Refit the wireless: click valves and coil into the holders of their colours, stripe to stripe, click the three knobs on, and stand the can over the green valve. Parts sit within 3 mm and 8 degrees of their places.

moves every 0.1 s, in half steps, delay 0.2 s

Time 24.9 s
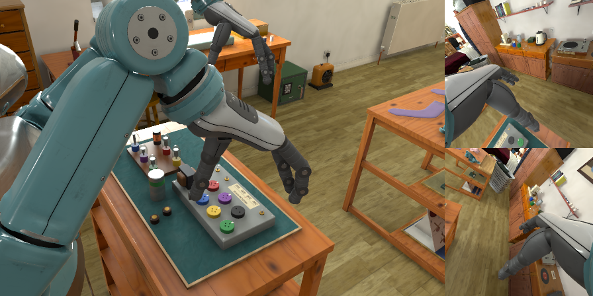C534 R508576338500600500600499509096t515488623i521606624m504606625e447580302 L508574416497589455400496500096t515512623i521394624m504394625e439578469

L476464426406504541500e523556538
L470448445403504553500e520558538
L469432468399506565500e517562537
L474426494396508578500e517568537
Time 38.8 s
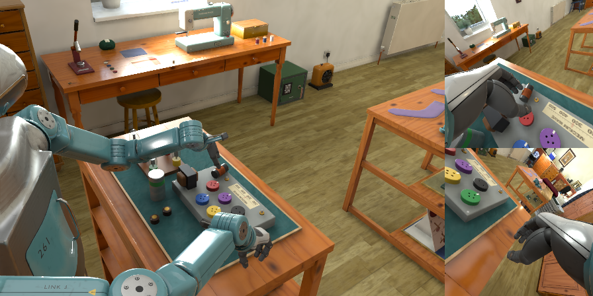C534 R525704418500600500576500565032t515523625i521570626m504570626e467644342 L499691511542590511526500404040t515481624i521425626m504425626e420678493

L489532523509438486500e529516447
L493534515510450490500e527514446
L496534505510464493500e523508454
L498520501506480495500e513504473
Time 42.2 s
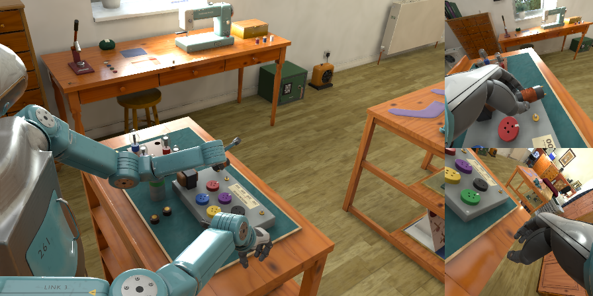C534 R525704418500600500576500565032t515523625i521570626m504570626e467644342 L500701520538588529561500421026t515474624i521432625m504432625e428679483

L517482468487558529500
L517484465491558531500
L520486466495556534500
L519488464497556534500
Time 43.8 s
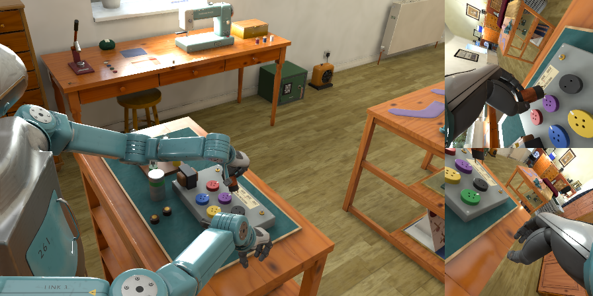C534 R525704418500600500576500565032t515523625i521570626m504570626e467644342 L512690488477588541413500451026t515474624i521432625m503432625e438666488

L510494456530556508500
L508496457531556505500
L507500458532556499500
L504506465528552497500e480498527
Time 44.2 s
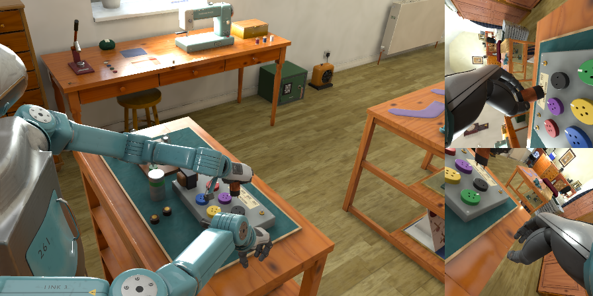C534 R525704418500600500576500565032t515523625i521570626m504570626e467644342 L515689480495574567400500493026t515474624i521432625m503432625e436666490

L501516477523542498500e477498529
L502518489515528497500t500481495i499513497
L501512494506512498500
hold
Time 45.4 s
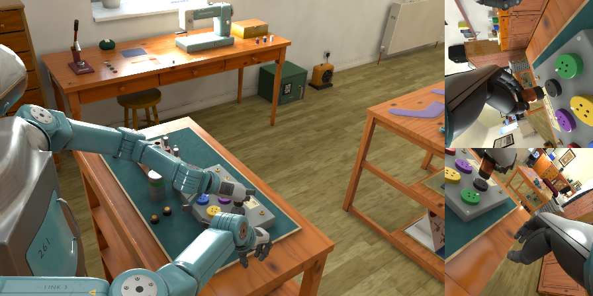C534 R525704418500600500576500565032t515523625i521570626m504570626e467644342 L517696474525563574405499532026t514474624i521432625m503432625e429668496

L500510500499500498500
L500504500
hold
Lt503481494m501507498
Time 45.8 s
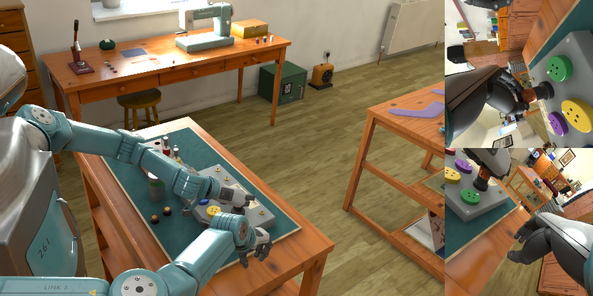C534 R525704418500600500576500565032t515523625i521570626m504570626e467644342 L517700474525563574405500532026t514474624i520432625m503432625e429669496

L500502500t503478493i500515496m501508498
L500506500t504471490i500519494m501510497
L500514500t504471489i500520493m501511496
L501516502t504469489i499521493m501512496
L500516503
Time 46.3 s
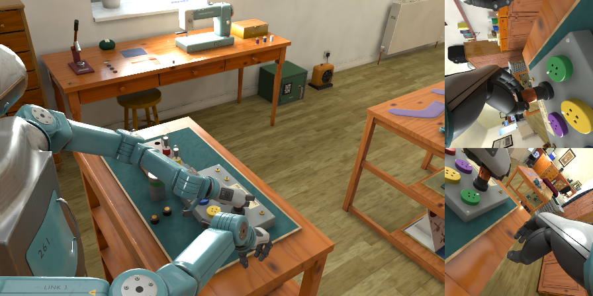C534 R525704418500600500576500565032t515523625i521570626m504570626e467644342 L517700474526563573405500533026t514473624i521433625m504432625e429669495

L500518503
L500520503500500503500t506469488
L498520504
hold
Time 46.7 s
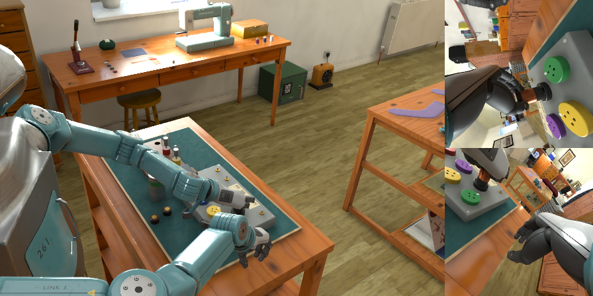C534 R524704418500600500576500565032t515523625i521570626m504570626e467644342 L517702474526562574405501533025t512473624i521433625m504432625e428670495

Lt505469489m500511496
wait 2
L498512504
L500506503
L500500503
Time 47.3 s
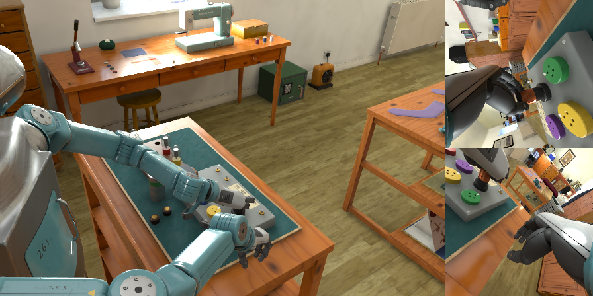C534 R524704418500600500576500565032t515523625i521570626m504570626e467644342 L517702473526562574406501533025t512474624i521434625m503433625e428670495

L498494501
hold
hold
hold
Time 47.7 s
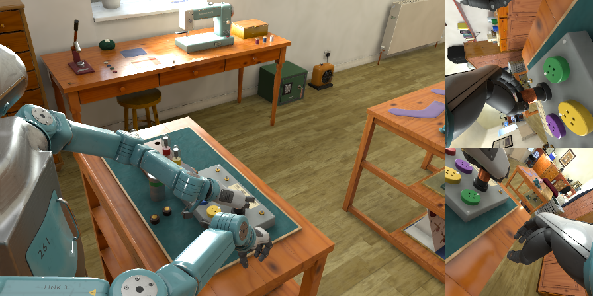C534 R525704418500600500576500565032t515523625i521570626m504570626e467644342 L517701474526563573406500533025t514474624i521433625m504433625e428669495

L498494501
hold
L500494500
Lt502469488
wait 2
L500498500t500484496i499511497m500506498
L500502500t500499500i500500501m500501500
Lt500501500i500499500m500499500
L498502501t500501500i500498500m500498500
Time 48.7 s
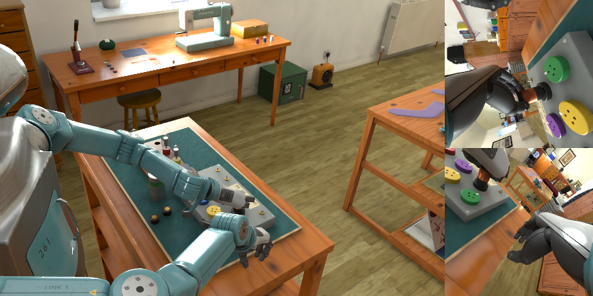C534 R525704418500600500576500565032t515523625i521570626m504570626e467644342 L517701474526563573406500533026t515474624i521433626m504433625e428669495

Lt500501499i500498499m500498499
Lt500502500i500497500m500497500
Lt500506500i500495500m500495500
Lt500504500
L499504498i500498500m500498500
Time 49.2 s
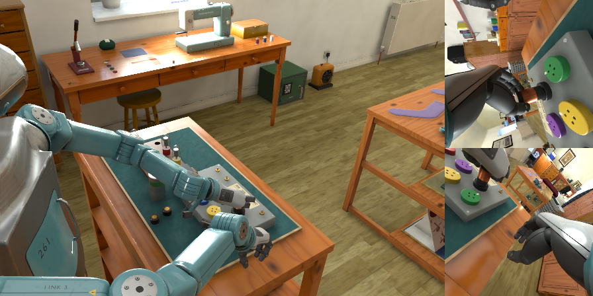C534 R525704418500600500576500565032t515523625i521570626m504570626e467644342 L517701474525563573405500533032t515477624i522430626m504430625e428669495

hold
Lt501499500
hold
hold
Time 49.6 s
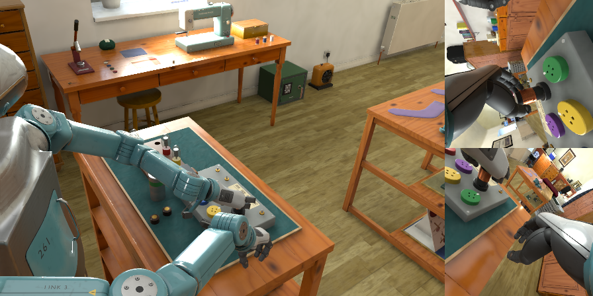C534 R525704418500600500576500565032t515523625i521570626m504570626e467644342 L517702474525563573405500533038t515480624i522426626m504426625e428669495

L500470500498498501500
L501436502494492502500
L497410507490484503500e525464504
L493402515484476505500
L480406534481472504500
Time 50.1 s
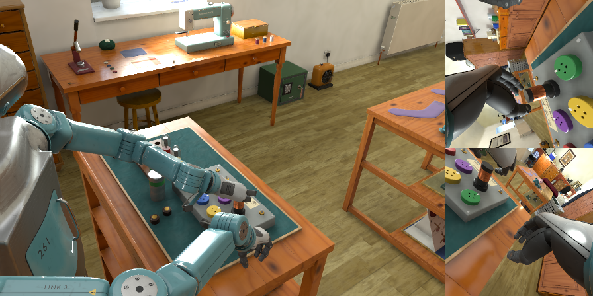C534 R525704418500600500576500565032t515523625i521570626m504570626e467644342 L516690474520566572404500527038t515480624i522426626m504426625e431665496

L466422549480472502500
L453450568481472501500
L444478580481472501500
L441500585481472501500
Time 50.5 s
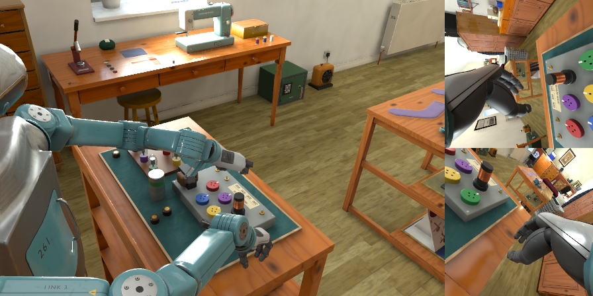C534 R525704418500600500576500565032t515523625i521570626m504570626e467644342 L509674484505577564400501507038t515480624i522426626m504426625e431659500

L441512585480472500500
L441518585479470498500
L439518586480470497500e426482548
L439516586482472496500
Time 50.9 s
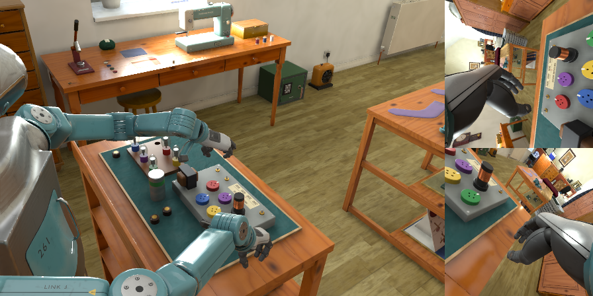C534 R525704418500600500576500565032t515523625i521570626m504570626e467644342 L496676502493586551401500485038t515480624i522426626m504426625e418658511

L439516586482472496500
L438518585481472494500
L438518585481472494500
L441516582483474493500
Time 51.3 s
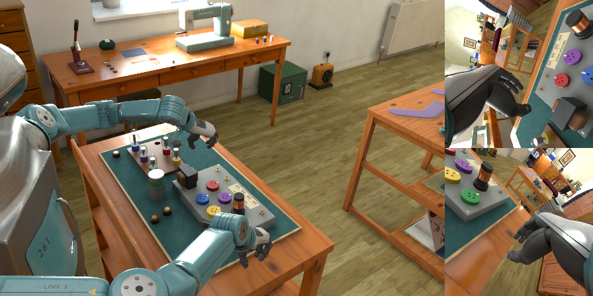C534 R525704418500600500576500565032t515523625i521570626m504570626e467644342 L482680520487592536406500465038t515480624i522426626m504426625e400652521

L443516578484474492500
L452514567487478492500e445346520
L460512554490482493500e471338504
L460508551490482493500e486376491
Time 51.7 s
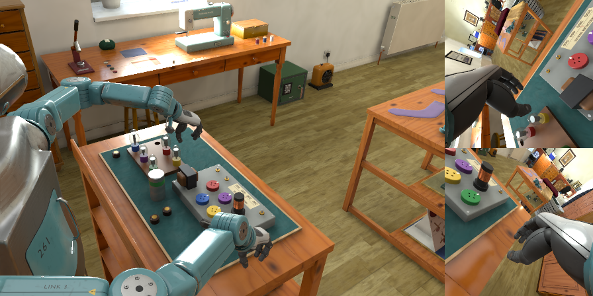C534 R524704418500600500576500565032t515523625i521570626m504570626e467644342 L471684536487597522414500448038t515480624i522426626m504426625e384629527

L454510563489480491500
L444516575486476491500
L437520583486472488500
L436522586487472485500
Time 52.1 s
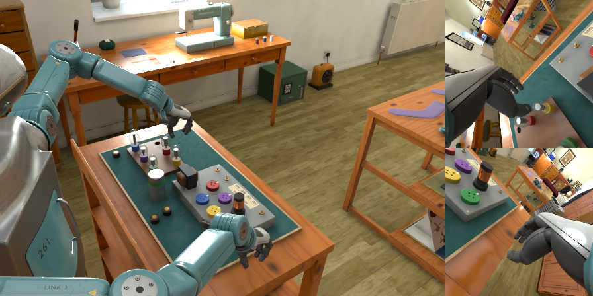C534 R525704418500600500576500565032t515523625i521570626m504570626e467644342 L463686547490599513422500438038t515480624i522426626m504426625e382611525

L445528574488474487500
L460538554490480490500
L477536529494486495500
L491518511
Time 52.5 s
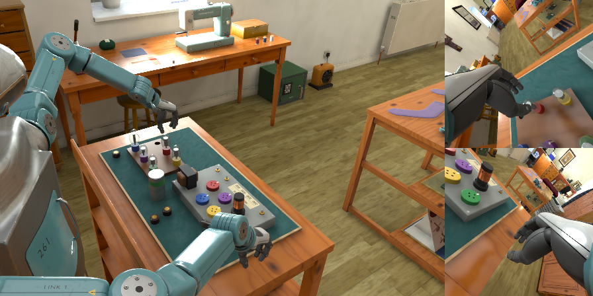C534 R524704418500600500576500565032t515523625i521570626m504570626e467644342 L450693564499600501437500422038t515480624i522426626m504426625e377606524

hold
hold
hold
hold
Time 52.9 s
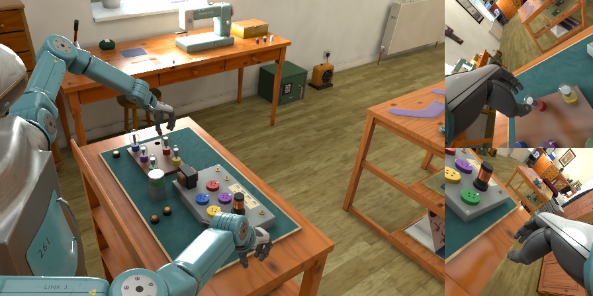C534 R525704418500600500576500565032t515523625i521570626m504570626e467644342 L448695566500600500439499421038t515480624i522426626m504426625e377607524

hold
L503498500
hold
hold
hold
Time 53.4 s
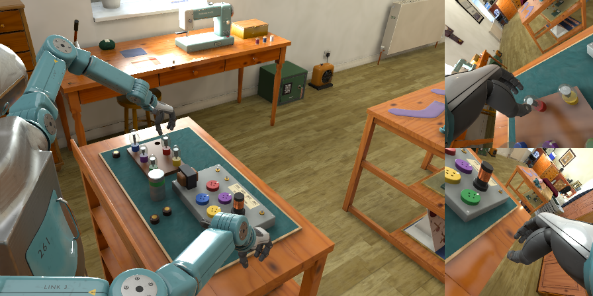C534 R525704418500600500576500565032t515523625i521570626m504570626e467644342 L449695566500600500439500421038t515480624i522426626m504426625e377607524

L497506500t500505500i499495500m500495500
L497514500
L499526498t500505500
L500536500
L500540500
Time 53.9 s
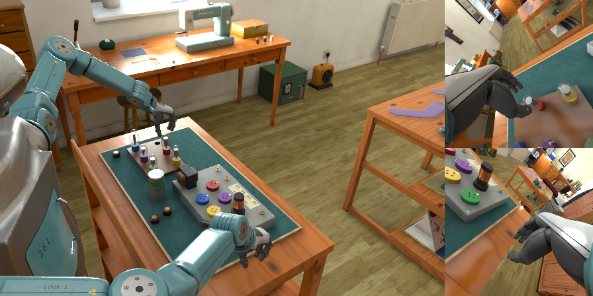C534 R525704418500600500576500565032t515523625i521570626m504570626e467644342 L448698566499600500439499421047t515484624i521422626m504422625e378609524

L500538500
L500528500
L502518499
L500508500
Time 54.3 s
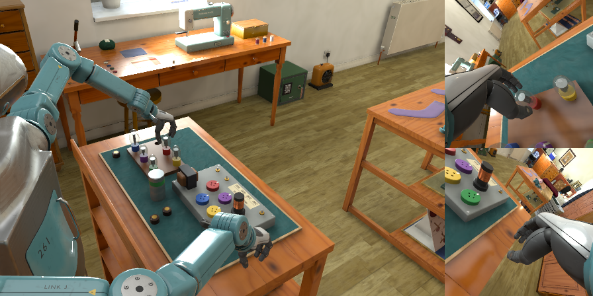C534 R525704418500600500576500565032t515523625i521570626m504570626e467644342 L448705566499600500439499421048t515485624i521422626m504421625e378613525

hold
L500500500
hold
Lt500496500i500504500m500503500
Lt500490500i500509500m500508500
Lt500487500i500513500m500512500
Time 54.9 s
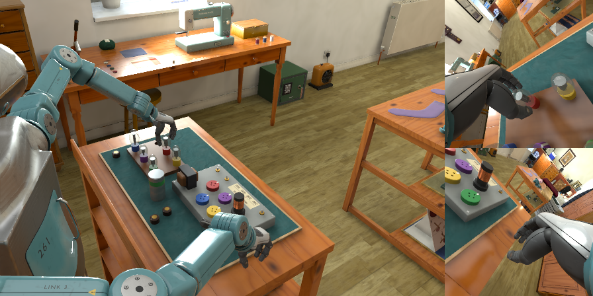C534 R525704418500600500576500565032t515523625i521570626m504570626e467644342 L449707566499600500439500421047t515484624i521422626m504422625e379615526

Lt500488500i500512500m500512500
Lt500499500i500503499m501500500
Lt501491498i500507498m501499499
Lt502482495i500511496m501501498
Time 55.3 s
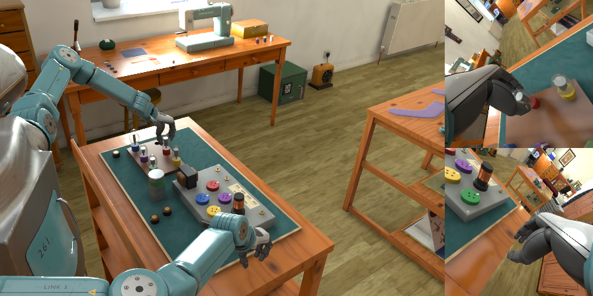C534 R525704418500600500576500565032t515523625i521570626m504570626e467644342 L449706566500600500439500421033t515479625i521430627m504431626e379615526

Lt502480494i500513496m500504498
L500494500t502479494i499516496m500507498
L502466499502506499500
L506434498502512499500
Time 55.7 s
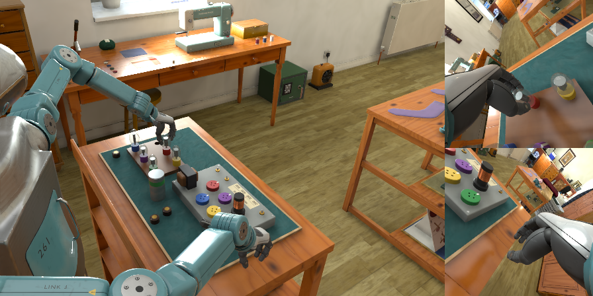C534 R525704418500600500576500565032t515523625i521570626m504570626e467644342 L448706566499600500439499421031t515476624i522429626m504430625e379615526

L522414489500522500500
L544410478498530501500
L568428468500532500500
L585450461500532500500
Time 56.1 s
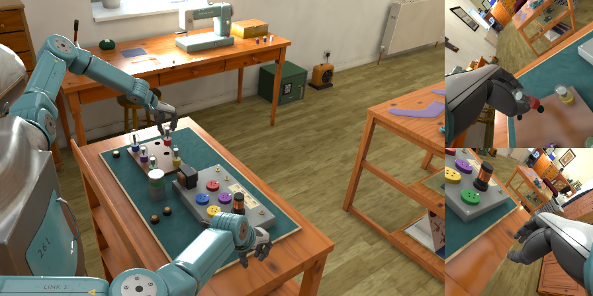C534 R524704418500600500576500565032t515523625i521570626m504570626e467644342 L453690563500600500428500431031t515476624i521430626m504430625e378604523

L594470452498534501500
L597480447499534498500
Re501500502 L590486440499532498500e532656514
L581486431500532500500e548666498
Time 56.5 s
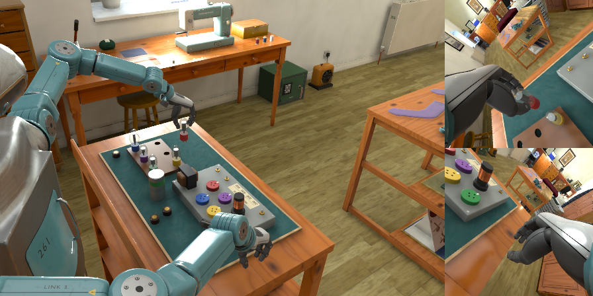C534 R525704418500600500576500565032t515523625i521570626m504570626e467644342 L470682555499600500415499448031t515476624i521430626m504430625e381611525

L573482417502534499500e561618485
L561484404502534499500
L545486396500532500500
L534490394500532500500
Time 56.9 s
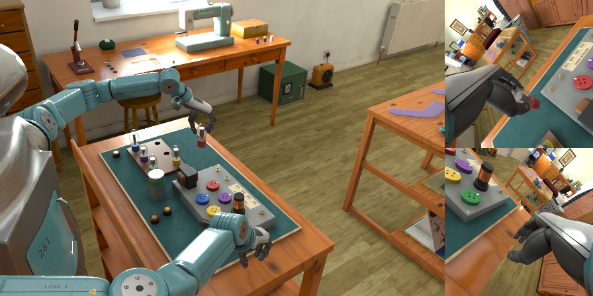C534 R525704418500600500576500565032t515523625i521570626m504570626e467644342 L487679538500600500404500470031t515476624i521430626m504430625e391640525

L530498394499532498500
L528510398499532498500
L519534424498528501500
L510552456498522501500
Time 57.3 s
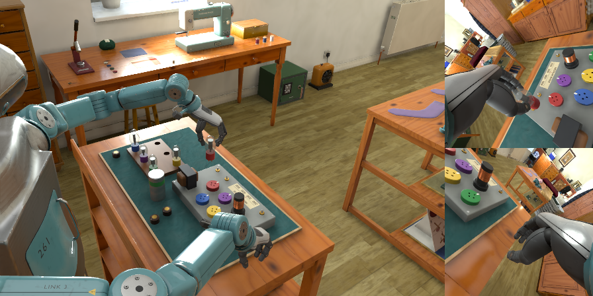C534 R525704418500600500576500565032t515523625i521570626m504570626e467644342 L495678513500600500400500497031t515476624i521430626m504430625e402649521

L504538482
Lt503480495
L500502500
hold
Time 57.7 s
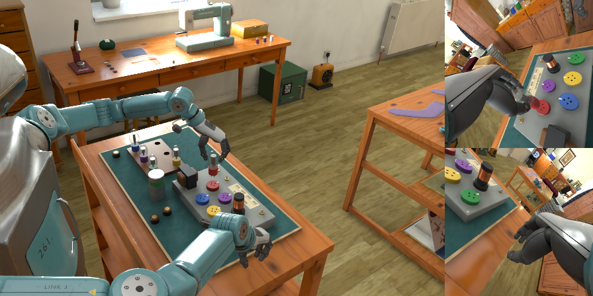C534 R524704418500600500576500565032t515523625i521570626m504570626e467644342 L496685507500600500400500507031t515476624i521430626m504430625e403653519

L500504500
L498516501500498500500
L498530501500494500500
L500536500
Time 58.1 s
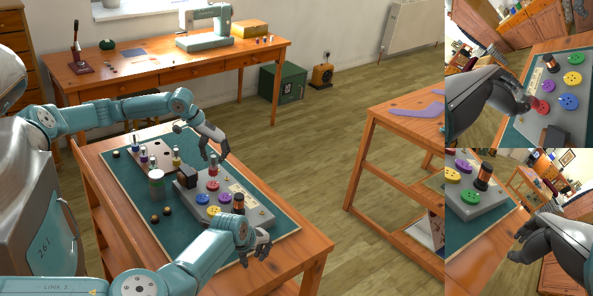C534 R525704418500600500576500565032t515523625i521570626m504570626e467644342 L496687507500600500400500506031t516476624i521430626m504431625e403653519

L500536500
L500530500
L500524500
hold
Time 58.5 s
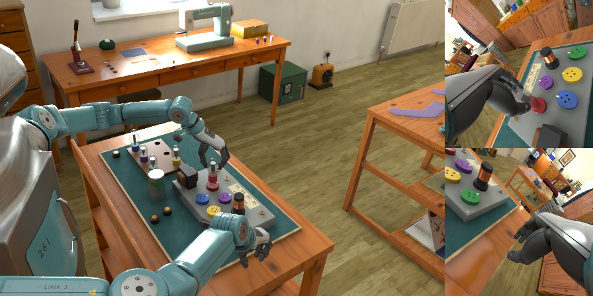C534 R525704418500600500576500565032t515523625i521570626m504570626e467644342 L496694507500600500400500504031t516476624i521430626m504431625e401656519

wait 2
L500500500
L500502500t503476493i500519495
L500510500t503471490i499522493m500508498
L500518500t503470490i499523493
